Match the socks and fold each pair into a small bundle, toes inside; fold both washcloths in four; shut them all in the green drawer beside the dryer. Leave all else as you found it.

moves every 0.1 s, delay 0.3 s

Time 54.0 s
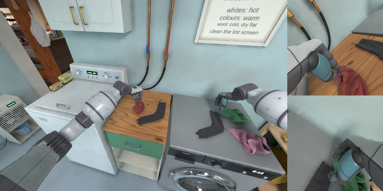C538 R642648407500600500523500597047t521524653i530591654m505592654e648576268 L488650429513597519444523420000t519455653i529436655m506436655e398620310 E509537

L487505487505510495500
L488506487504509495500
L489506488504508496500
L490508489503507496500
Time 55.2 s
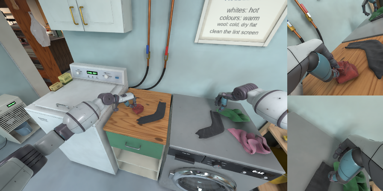C538 R642648407500600500523500597047t521524653i530591654m505592654e648576268 L478655417533591527430542443000t520455653i529436655m506436654e379622295 E509537

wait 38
L502500498501498500500
L503499495501496499500e495501495
L505499491501493499500
L505498490502491498500
L506500488502491498500
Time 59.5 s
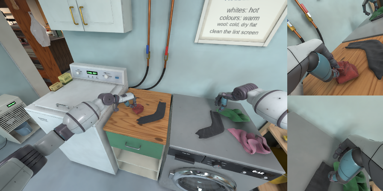C538 R642648407500600500523500597047t521524653i530591654m505592654e648576268 L478655417532591527431543442000t520455653i529436655m506436655e379622295 E509537

L505501488503491498500
L505503487503491498500
L504504487503492497500
L502506489503493497500
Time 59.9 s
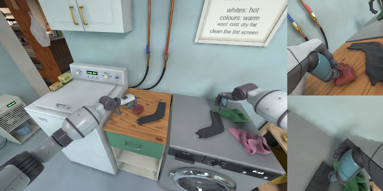C538 R642648407500600500523500597047t521524653i530591654m505592654e648576268 L480655413531589533439545435000t519455653i529436655m506436655e378625290 E509537

L499507492504495498500m501510495
L500509494503497498500
L499507497503498499500
hold
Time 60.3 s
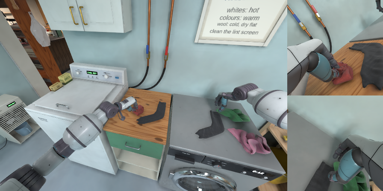C538 R642648407500600500523500597047t521524653i530591654m505592654e648576268 L481656409531587540448550431000t519455653i529436655m506435655e381634281 E509537

L500501500
hold
hold
L501502498500500499500
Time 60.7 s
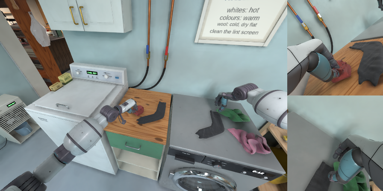C538 R642648407500600500523500597047t521524653i530591654m505592654e648576268 L481659407531585543450553431000t519455653i529436655m506435655e383638276 E509537

L501503497501499499500
L501504496501498499500
L501504496501498499500
L501503497502498499500
L501504497
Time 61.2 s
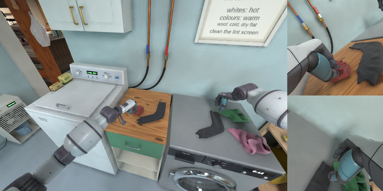C538 R642648407500600500523500597047t521524653i530591654m505592654e648576268 L481659407531584544451554431000t519455653i529436655m506435655e383639275 E509537

hold
hold
hold
hold
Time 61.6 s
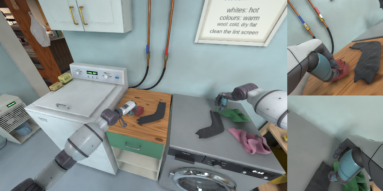C538 R642648407500600500523500597047t521524653i530591654m505592654e648576268 L481661405531583546454556431000t519455653i529436655m506435655e386642271 E509537

hold
L501499501t504478492i500515493m500506496
L501498501t503492497i501501498m500496498
Lt502505500i501490500m500488500
L500498500t502509501i501490499m500488500
L500498501t502511501i500486499m500489500
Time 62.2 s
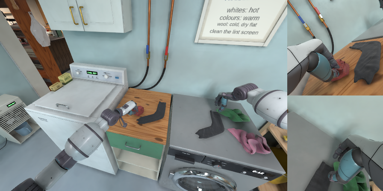C538 R642648407500600500523500597047t521524653i530591654m505592654e648576268 L482660406531583546454556431000t519454653i529435655m506435655e386642271 E509537

L500498501t501506500i500491499m500495500
L500498500t500502500i500496500m500499500
L499493498t500499500i500501500
L497487496t500496500i500500501m500500499
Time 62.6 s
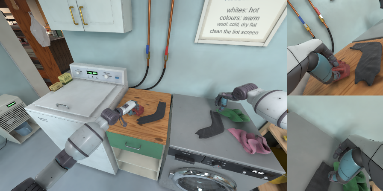C538 R642648407500600500523500597047t521524653i530591654m505592654e648576268 L482660406531583546454556431020t521462653i530422654m506421654e386642271 E509537

L496484495t500492498i500502499m500501499
L497483494t501489498i500504499m500502500
L497483494t500502500i500501500m500501501
L497484495m500500501
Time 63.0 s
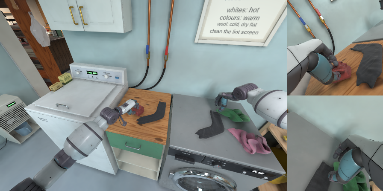C538 R641648407500600500523500597047t521524653i530591654m505592654e648576268 L481656405531583546453556431020t522461653i530420655m506421654e385642271 E509537

L498490497
hold
hold
hold
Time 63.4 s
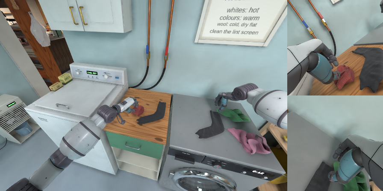C538 R642648407500600500523500597047t521524653i530591654m505592654e648576268 L480650403531583546454556431017t522460653i530422654m506422654e383641271 E509537

L500498499498501501500t500502500i500498500m500498500
L500494498496503502500t500506500i500495500m500495500
L502489496494505505500t500509500i500492500m500492500
L504488494492506506500t500511500i500490500m500490500
L507487492490508508500t500509500i500491500m500491500
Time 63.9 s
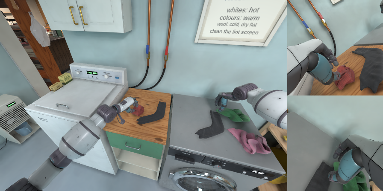C538 R641648407500600500523501597047t521524653i530591654m505592654e648576268 L480649402531584545453555431020t521462653i530421654m506422654e382640271 E509537

L511486490489509508500
L513486488489509509500i500498500
L516487487490510509500
L520488486492510508500
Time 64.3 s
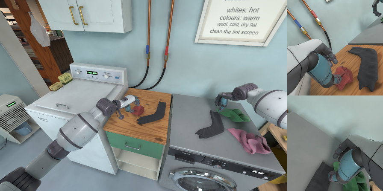C538 R642648407500600500523500597047t521524653i530591654m505592654e648576268 L481645400527590535444544430041t521473653i530411654m506411654e378632280 E509537

L525489485493511508500
L533491482493511508500
L540490482494511508500
L547491480494511508500
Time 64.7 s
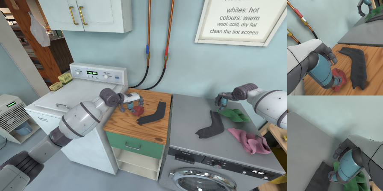C538 R642648407500600500523501597047t521524653i530591654m505592654e648576268 L487640394519596520430527434046t521475653i530409654m506409654e378624291 E509537

L551491479494510508500
L551492479494510507500
L549494481494509506500
L540496484496507505500
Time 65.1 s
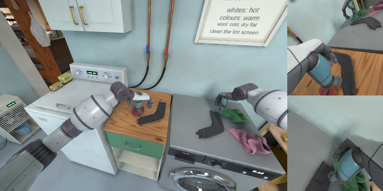C538 R642648407500600500523501597047t521524653i530591654m505592654e648576268 L501637386510599509418514444046t521475653i530409654m506409654e388621302 E509537

L530497488497505504500
L516498493
hold
hold
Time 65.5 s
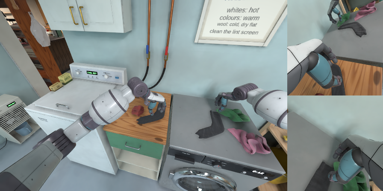C538 R641648407500600499523501597047t521524653i530591654m505592654e647576268 L520634378502600501411502454046t521475653i530409654m506408654e403619313 E509537

hold
hold
Rt500501500 L510501498500501500500t500499500
R500500499500499500500t500505500i500498500m500499500 L520501495t500495500i500502500m500502500
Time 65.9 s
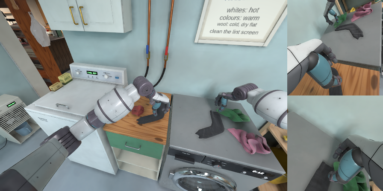C538 R642648407500600500523500597047t521524653i530591654m505592654e648576268 L524634376500600500410500456046t521475653i530409654m506408654e407619315 E509537

R499501499t500501500i500499500 L533502492500502500500t500499500i500501500m500501500
R499501498t500503500i500499500 L541503490t500498500i500501500m500501500e529500508
R498502498t500499500m500499500 L548504489500502500500t500501500
R498501498 L551505488500502500500
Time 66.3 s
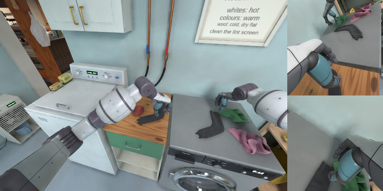C538 R642648407500600500522500598046t522525653i530591654m506592654e648576268 L528634375500600500410500456045t521474653i530409654m506409654e410619316 E509537

R498503498 L551508488500503500500
R498503498 L550510488
R498503498500499500500 L548511489501503499500
R498504498 L546513489
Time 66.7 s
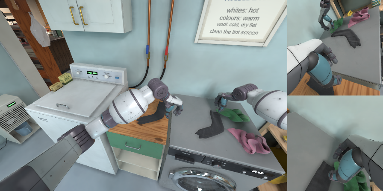C538 R641649406500600500522500598043t522527653i530590654m506590654e648576268 L546636371500600500409499459043t521473653i530410654m506410654e424619319 E509537

R498504499 L544514491501503499500
R498504499 L543515491
R499506499 L541517492500503500500
R499507499 L540518492500503500500
